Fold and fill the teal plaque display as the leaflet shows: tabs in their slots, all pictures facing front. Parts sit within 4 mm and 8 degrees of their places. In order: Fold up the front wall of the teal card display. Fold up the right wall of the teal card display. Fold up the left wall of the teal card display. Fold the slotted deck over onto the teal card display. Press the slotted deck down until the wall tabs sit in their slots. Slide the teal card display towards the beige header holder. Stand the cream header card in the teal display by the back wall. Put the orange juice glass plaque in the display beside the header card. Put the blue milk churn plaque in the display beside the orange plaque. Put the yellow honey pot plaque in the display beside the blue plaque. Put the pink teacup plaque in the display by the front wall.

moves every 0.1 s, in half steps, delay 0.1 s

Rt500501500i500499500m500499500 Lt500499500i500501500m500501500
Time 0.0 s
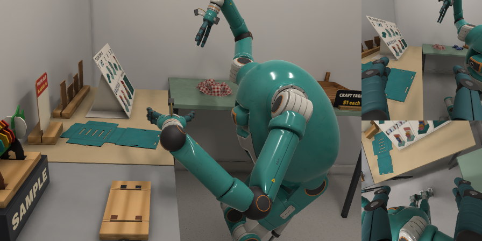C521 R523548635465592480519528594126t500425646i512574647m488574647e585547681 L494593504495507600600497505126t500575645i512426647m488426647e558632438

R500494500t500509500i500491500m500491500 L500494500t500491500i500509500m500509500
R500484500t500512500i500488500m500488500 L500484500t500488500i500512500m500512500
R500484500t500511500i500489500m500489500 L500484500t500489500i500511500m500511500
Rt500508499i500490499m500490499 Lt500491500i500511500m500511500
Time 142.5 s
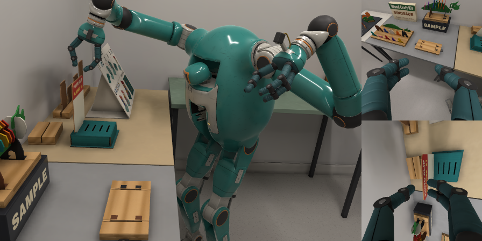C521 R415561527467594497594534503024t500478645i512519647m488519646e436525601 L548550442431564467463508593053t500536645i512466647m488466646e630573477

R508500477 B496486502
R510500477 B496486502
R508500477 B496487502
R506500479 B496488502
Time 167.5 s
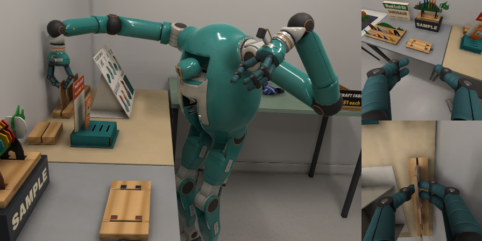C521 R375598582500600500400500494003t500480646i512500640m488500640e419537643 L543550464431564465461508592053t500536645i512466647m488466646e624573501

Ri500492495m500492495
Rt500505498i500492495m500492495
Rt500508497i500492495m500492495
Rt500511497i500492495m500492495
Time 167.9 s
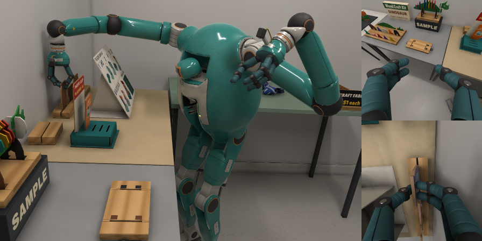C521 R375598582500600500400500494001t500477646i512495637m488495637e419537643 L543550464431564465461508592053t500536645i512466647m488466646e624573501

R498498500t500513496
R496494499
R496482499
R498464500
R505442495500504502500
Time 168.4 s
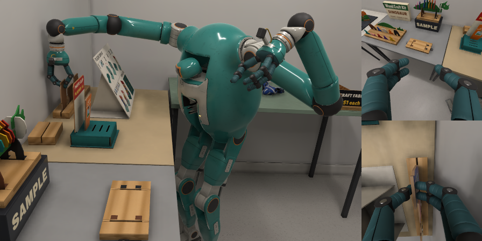C521 R375596582500600500400500494000t500478646i512495637m488495637e419536642 L543550464431564465461508592053t500536645i512466647m488466646e624573501

R513428488499512504500
R530430469498534508500t500503499i500499498m500499498
R546440452496556511500
R558454444495566513500
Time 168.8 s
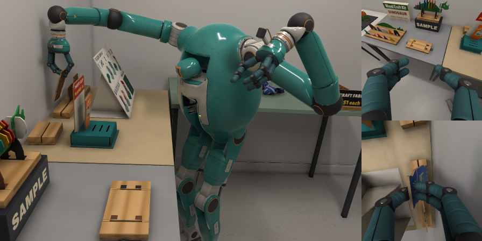C521 R378582579497600500400497507000t500478646i512494636m488494636e420529642 L543550464431564465461508592053t500536645i512466647m488466646e624573501

R564462443493570515500e511464484
R570472446491572515500e513466486
R573478451487572514500
R574484455485570513500
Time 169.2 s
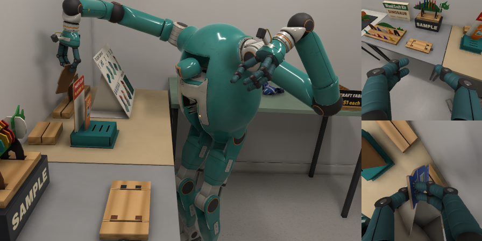C521 R391573567485599499417488555000t500478646i512495636m488495636e422522638 L543550464431564465461508592053t500536645i512466647m488466646e624573501

R573488459483570515500
R573494461483570515500
R573498461481570513500
R570500463477570514500
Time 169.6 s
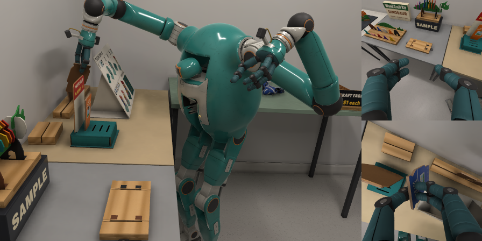C521 R407571558473596499457490590000t500478646i512495636m488495635e425517633 L543550464431564465461508592053t500536645i512466647m488466646e624573501

R568504464475570513500
R564508466473568513500
R559510467471566515500
R556512466469566514500e526488452
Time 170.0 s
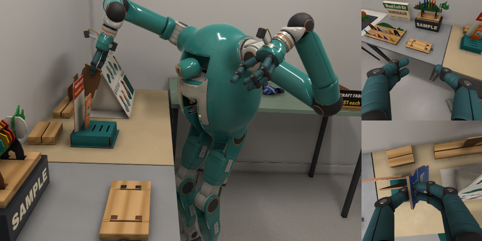C521 R422572550462593498508505600000t500478646i512495636m488495635e429515625 L543550464431564465461508592053t500536645i512466647m488466646e624573501

R552516465469566512500
R546520464467564514500
R540520463464562515500
R536526460461562513500
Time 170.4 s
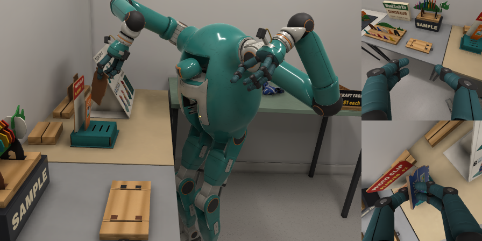C521 R433575543452587498551530581000t500478646i512495636m488495635e435514613 L543550464431564465461508592053t500536645i512466647m488466646e624573501

R533530458459560512500
R529536455458558514500
R525538454458556514500
R516538458461550511500
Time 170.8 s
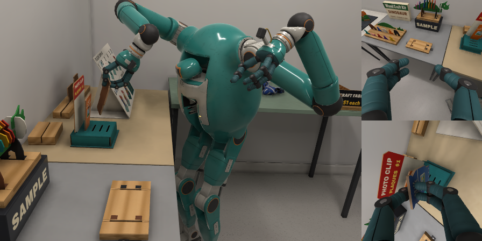C521 R440581533441581497574555539000t500478646i512495636m488495635e442518601 L543550464432564465461508592053t500536645i512466647m488466646e624573501

R505534466468538508500
R496524481482520507500
R491514494493506503500
R492506500
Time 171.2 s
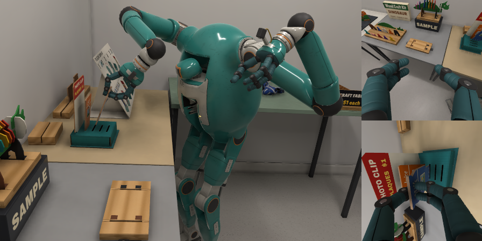C521 R441589526435576497576565504000t500478646i512495635m488495635e447525593 L543550464432564465461508592053t500536645i512466647m488466646e624573501

hold
R500500500500500500500
hold
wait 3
R496508499501500504500
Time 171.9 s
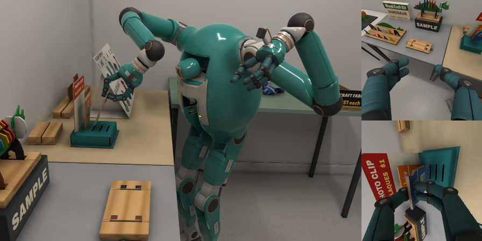C521 R440589526435576497576565503000t500478646i512495635m488495635e447525593 L543550464431564465461508592053t500536645i512466647m488466646e624573501

R492516498501500506500
R492520498500500508500
R494518501500500508500
R500514500
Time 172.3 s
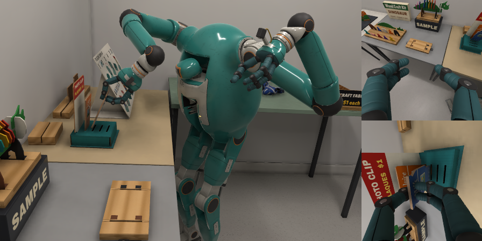C521 R439593526432573497573568503000t500478646i512495635m488495635e448527592 L543550464431564465461508592053t500536645i512466647m488466646e624573501

R506510501
R506506501
R506504501
R506504499
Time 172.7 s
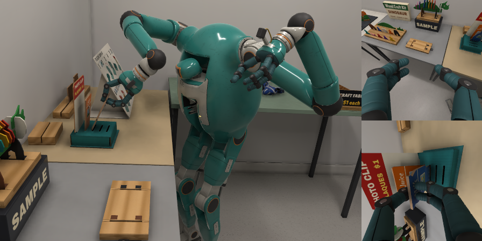C521 R439594526431572497572569503000t500478646i512495635m488495635e448528591 L543550464431564465461508592053t500536645i512466647m488466646e624573501

R506504499
R498500500501500494500
R490494500501500486500
R480490500500500480500
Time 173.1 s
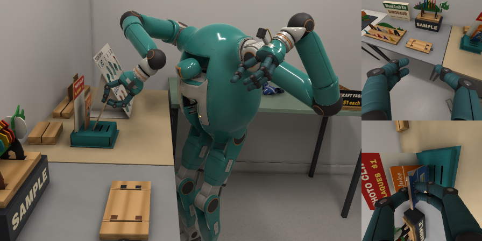C521 R440595526433574498574567504000t500478646i512495635m488495635e448529591 L543550464431564465461508592053t500536645i512466647m488466646e624573501

R471488501501500474500
R465490499502500470500
R464492499502500468500
R467498500501500472500
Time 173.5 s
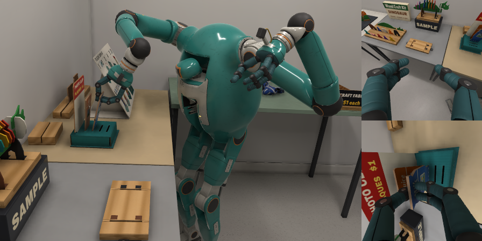C521 R434593526449586498586551504000t500478646i512495635m488495635e443528596 L543550464431564465461508592053t500536645i512466647m488466646e624573501

R474500499500500478500
R484502499500500488500
R494502499
hold
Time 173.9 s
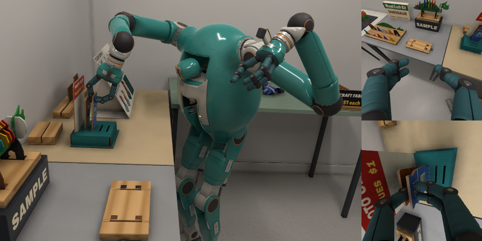C521 R429593526462592499592538504000t500478646i512495635m488495635e439530599 L543550464431564465461508592053t500536645i512466647m488466646e624573501

hold
hold
R500514502
R502526500
R502532500
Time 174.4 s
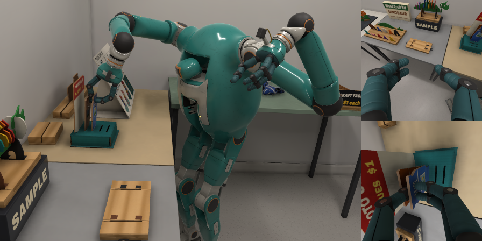C521 R430594526462592499592538504000t500478646i512495635m488495635e439531599 L543550464431564465461508592053t500536645i512466647m488466646e624573501

R500528500500502500500
R500520500
R500510500
hold
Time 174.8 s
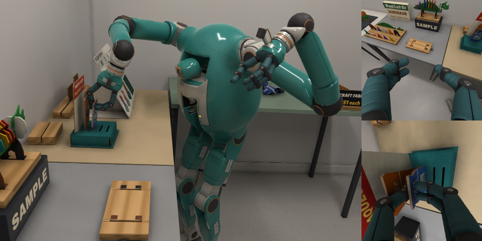C521 R430600526462592500592538504000t500478646i512495635m488495635e439534599 L543550464431564465461508592053t500536645i512466647m488466646e624573501

hold
hold
Rt500497500i500508505m500508505
Rt500495500
Rt500494500i500508505m500508505
